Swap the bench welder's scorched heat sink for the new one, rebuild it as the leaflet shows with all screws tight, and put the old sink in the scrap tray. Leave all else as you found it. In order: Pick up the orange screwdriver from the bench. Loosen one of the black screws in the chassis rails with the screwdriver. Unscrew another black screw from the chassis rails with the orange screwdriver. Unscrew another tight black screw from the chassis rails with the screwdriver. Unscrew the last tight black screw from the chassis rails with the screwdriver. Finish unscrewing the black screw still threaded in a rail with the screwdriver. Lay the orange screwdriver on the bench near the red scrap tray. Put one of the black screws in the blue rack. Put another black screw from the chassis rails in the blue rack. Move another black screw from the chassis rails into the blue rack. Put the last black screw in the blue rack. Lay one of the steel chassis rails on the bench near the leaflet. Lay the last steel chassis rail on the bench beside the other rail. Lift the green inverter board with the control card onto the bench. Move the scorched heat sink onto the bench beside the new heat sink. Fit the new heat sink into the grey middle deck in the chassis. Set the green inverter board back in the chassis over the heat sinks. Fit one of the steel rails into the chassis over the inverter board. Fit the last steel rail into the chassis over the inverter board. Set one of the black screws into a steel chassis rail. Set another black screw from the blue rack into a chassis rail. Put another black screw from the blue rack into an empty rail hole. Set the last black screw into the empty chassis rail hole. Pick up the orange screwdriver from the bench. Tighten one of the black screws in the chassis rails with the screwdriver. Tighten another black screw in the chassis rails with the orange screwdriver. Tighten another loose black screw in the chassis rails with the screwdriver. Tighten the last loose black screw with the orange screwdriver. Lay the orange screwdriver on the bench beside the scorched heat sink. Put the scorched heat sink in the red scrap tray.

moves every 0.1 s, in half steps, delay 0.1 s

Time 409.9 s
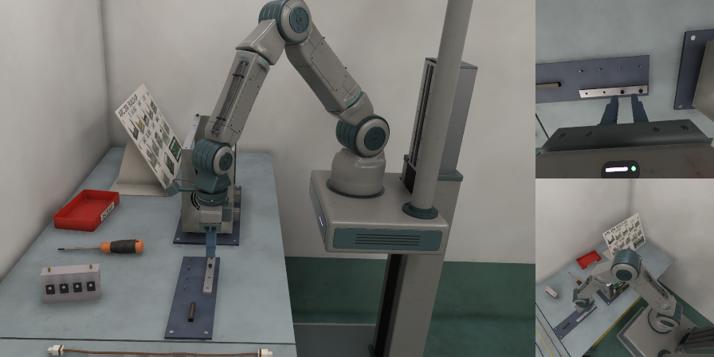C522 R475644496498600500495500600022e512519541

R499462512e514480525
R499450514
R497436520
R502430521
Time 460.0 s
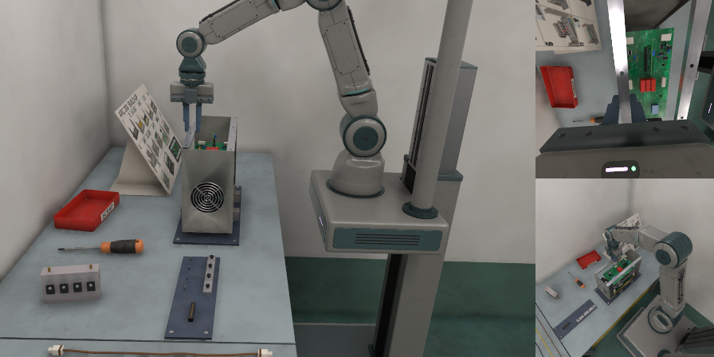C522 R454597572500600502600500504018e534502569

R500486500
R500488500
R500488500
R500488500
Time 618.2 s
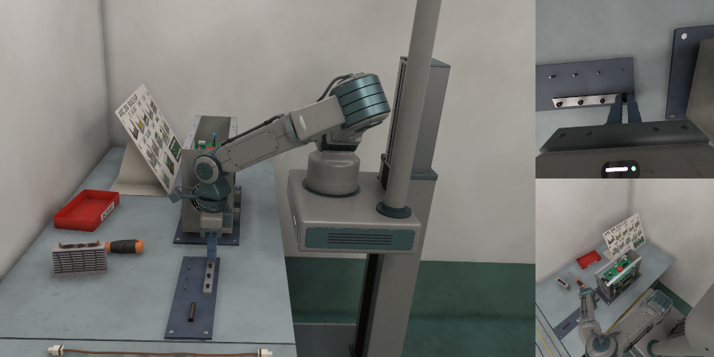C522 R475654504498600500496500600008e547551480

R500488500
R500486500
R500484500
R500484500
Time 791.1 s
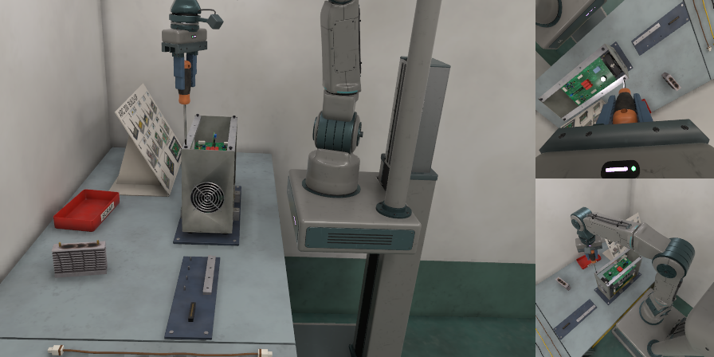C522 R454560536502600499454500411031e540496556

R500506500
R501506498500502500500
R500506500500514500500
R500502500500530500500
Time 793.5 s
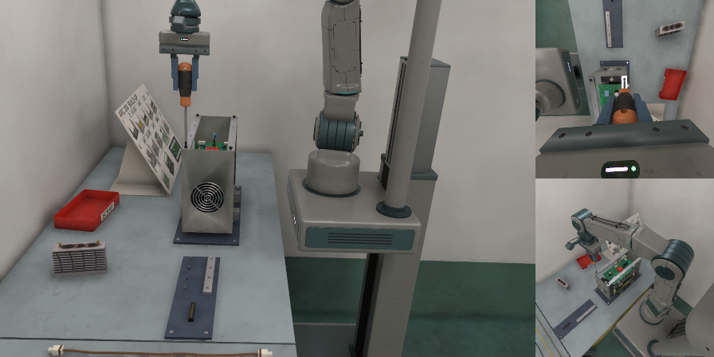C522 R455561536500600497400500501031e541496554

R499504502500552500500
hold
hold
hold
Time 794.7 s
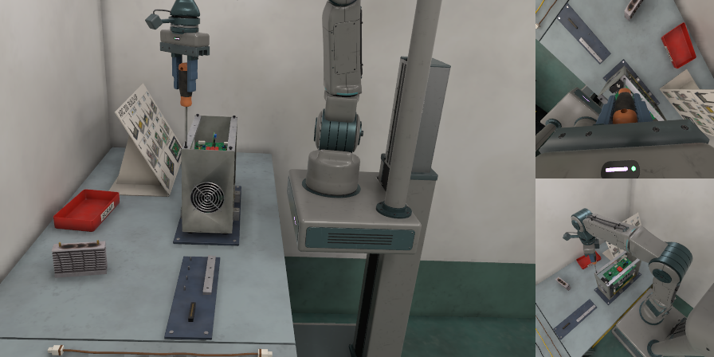C522 R455561536499600498417500556031e541497552

R499504502500570500500
R499504502500552500500
hold
R500504500500504500500
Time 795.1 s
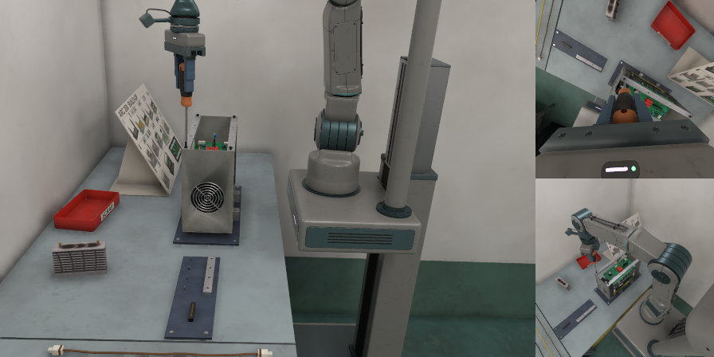C522 R455561536498600499440500580031e541497550

hold
hold
R500504500500538500500
R500504500500570500500e503504482
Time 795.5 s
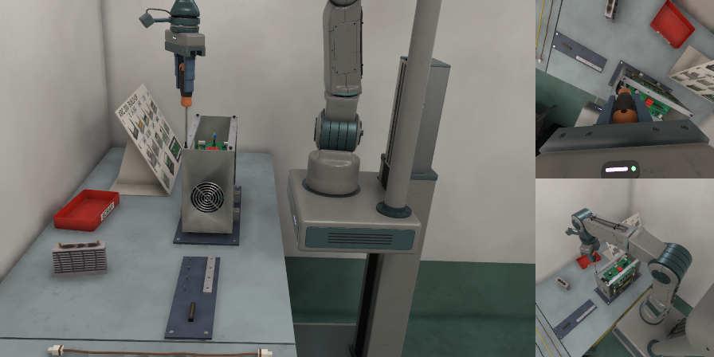C522 R455561536498600498450500587031e541497550

R500504500502552501500
hold
R499504502500502500500
hold
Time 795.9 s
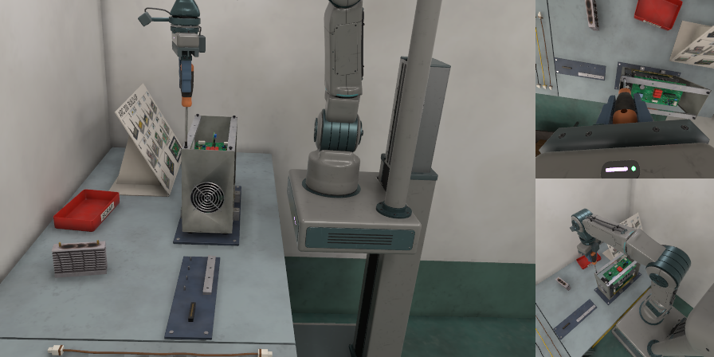C522 R455561536498600499472500596031e542497548

hold
R500504500500538500500
R500504503500572500500
R500504500502552501500
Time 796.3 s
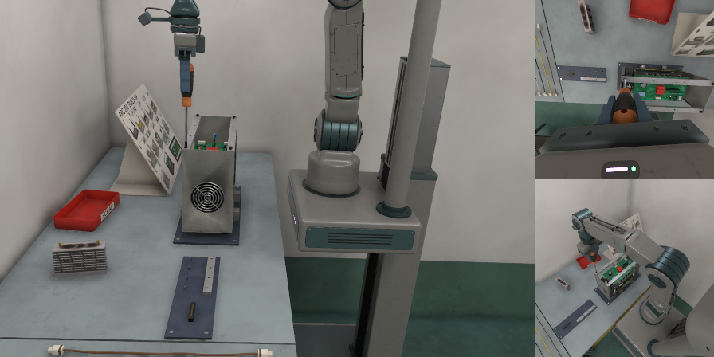C522 R455561536498600499498501600031e542498545

R500504500502518501500
hold
hold
R502504501501538498500e501504481
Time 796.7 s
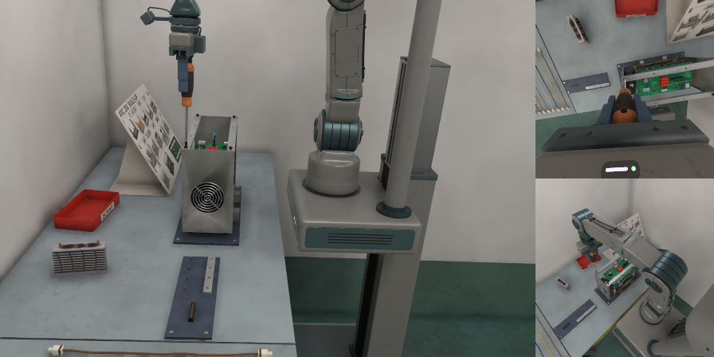C522 R455561536498600500506501600031e542498543

R502504501501572498500
R502502501503552500500
R503502500503518500500
hold
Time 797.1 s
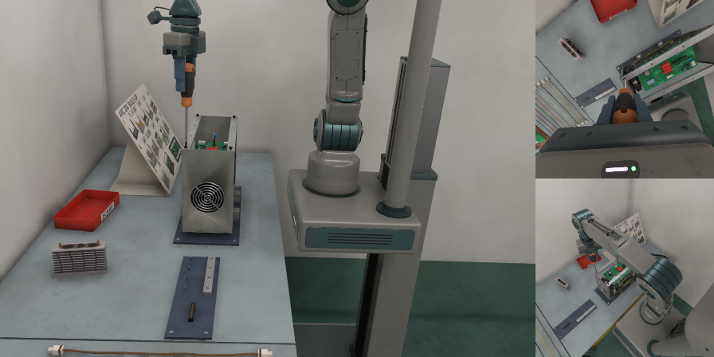C522 R455561536498600501540500592031e543500538

R500502503
hold
R502502501501506498500
R500502503500538500500
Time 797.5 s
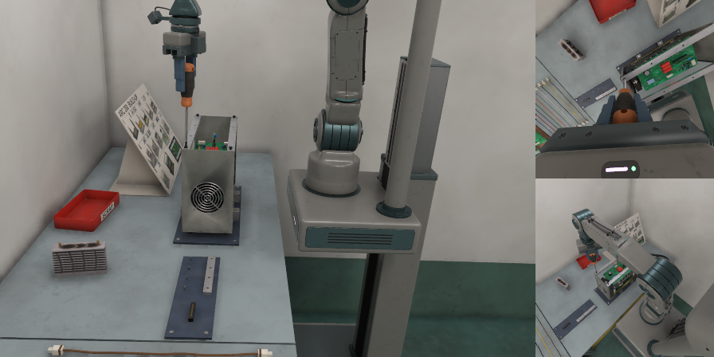C522 R455561536498600500545501589031e543500537

R500502503501566498500
R500502500503552500500
hold
hold
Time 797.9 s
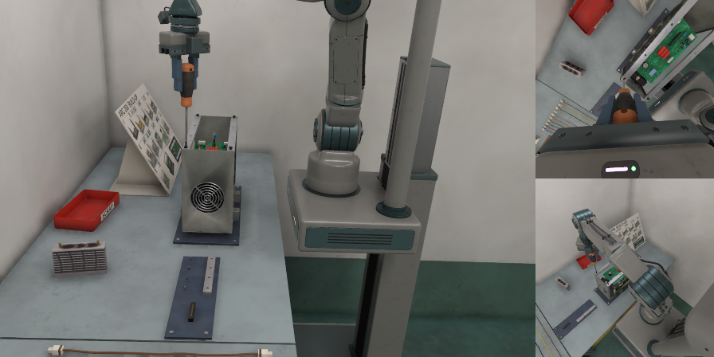C522 R455561536498600501569500572031e543503530

hold
R499504502501538498500
R500504503501570498500
R500504500503552500500
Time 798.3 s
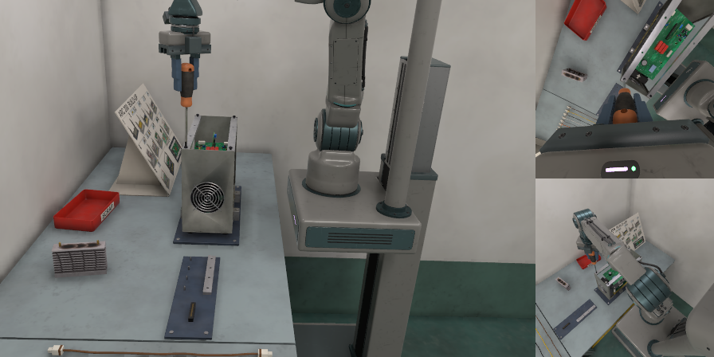C522 R455561536499600501585500552031e542505525

R502504501503520500500
R500504503502504501500
hold
hold
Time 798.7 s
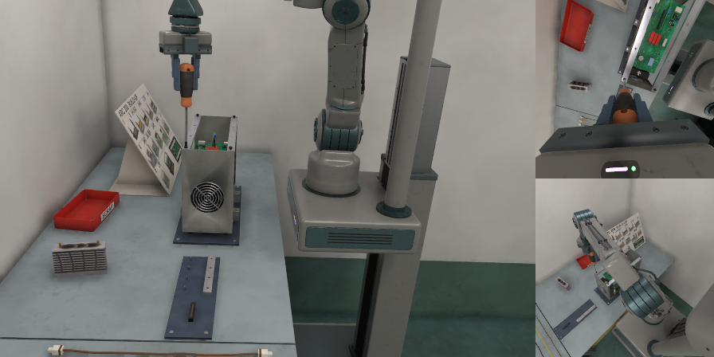C522 R455561536499600501590501544031e542506523

R500504500503538500500
R500502500501570498500
R500502500503552500500
hold
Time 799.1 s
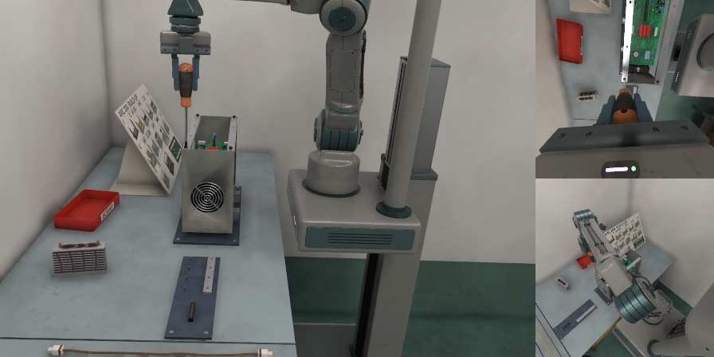C522 R455561536500600502599500513031e540510517

R500502503500504500500
hold
hold
R500504500503538500500
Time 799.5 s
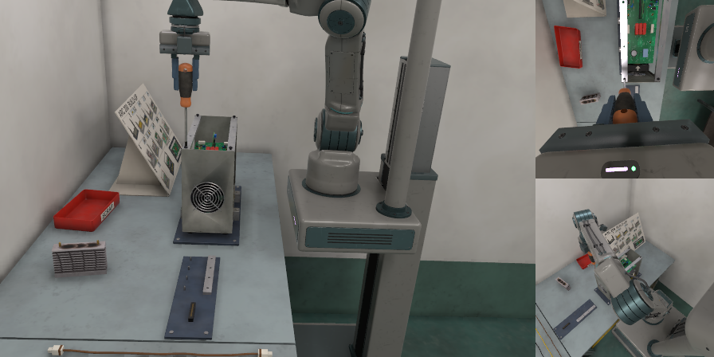C522 R455561536500600502600500507031e540510517

R502504501502570501500
R500504500503552500500
hold
hold
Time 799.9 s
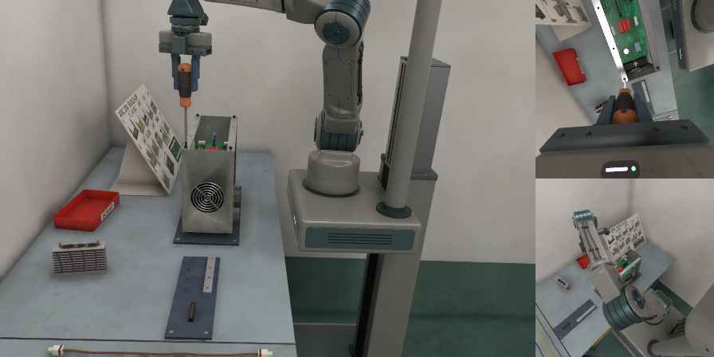C522 R455561536501600502597500477031e538514511

R500504503500500500500
R502504501500506500500
R502504501503538500500
R500504500501568498500
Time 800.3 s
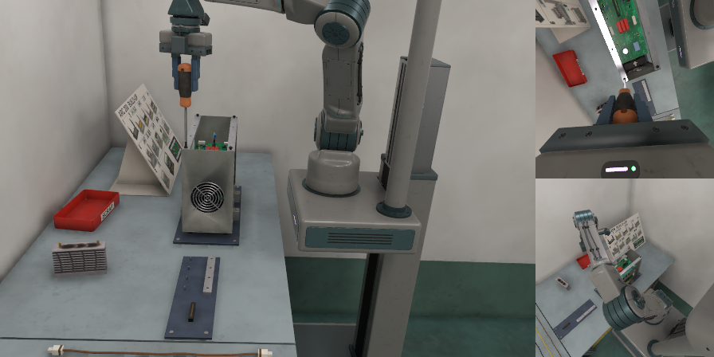C522 R455561536500600501594500465031e538516509

R500504500501552498500
hold
hold
hold
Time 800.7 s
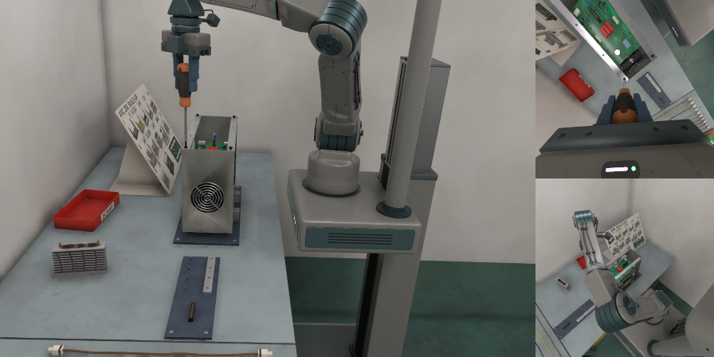C522 R455561536501600501583500445031e536519506

R500504500503502500500
R500502500
R499502502501502498500
R499502502
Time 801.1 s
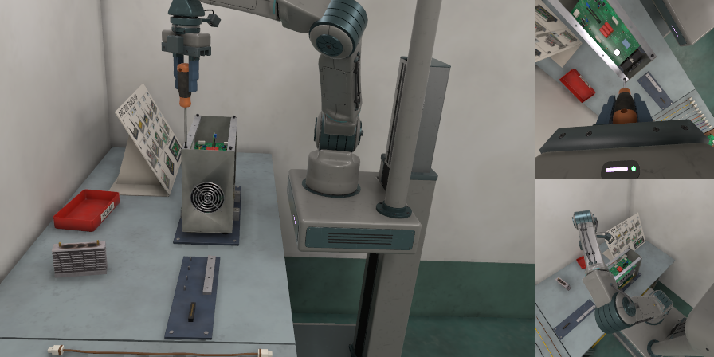C522 R455561536501600501582500443031e536519505

hold
hold
R502504501502538501500
R502504501500570500500e477542461
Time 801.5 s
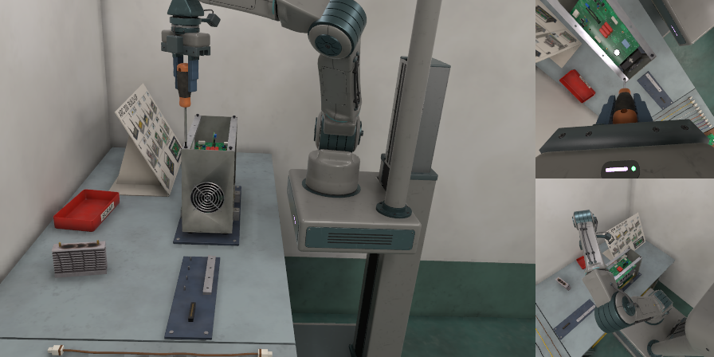C522 R455561536501600501575500434031e535521504

R500504500501552498500
hold
R502504501503504500500
hold
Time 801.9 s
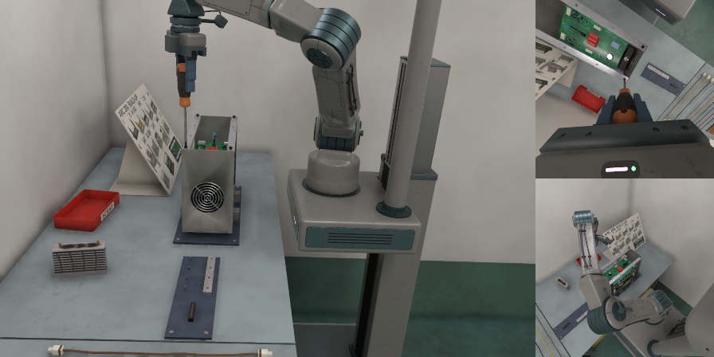C522 R455561536501600500558499418031e532525500

hold
R500504500501538498500e493512492
R502504501501570498500e493514490
R501504498501552498500
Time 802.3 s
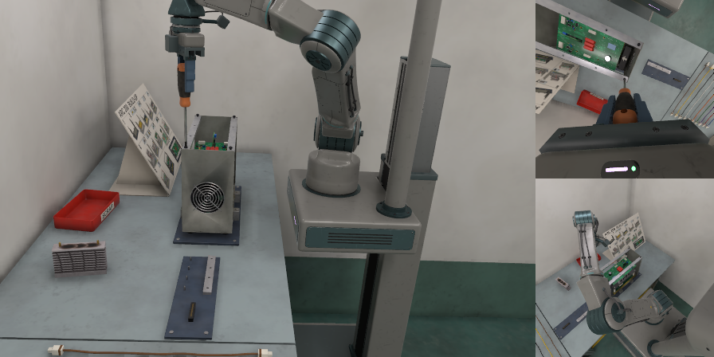C522 R455561536502600500535499406031e532526499

hold
R502504501501504498500
hold
hold
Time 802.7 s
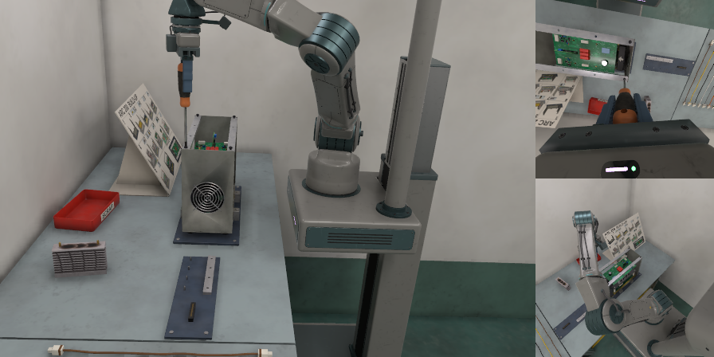C522 R455561536501600500526500404031e532527499

R502498501
R502494501
R502488501
R500484503501494498500
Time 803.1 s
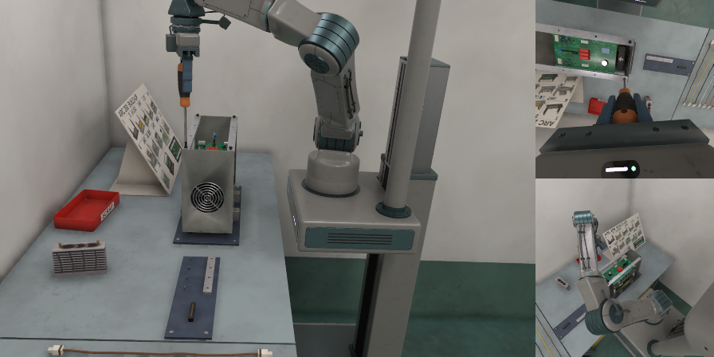C522 R455560536502600501527500404031e531527499

R500490503501462498500
R499498502500426500500
R499498502499410502500
R499498502500408500500
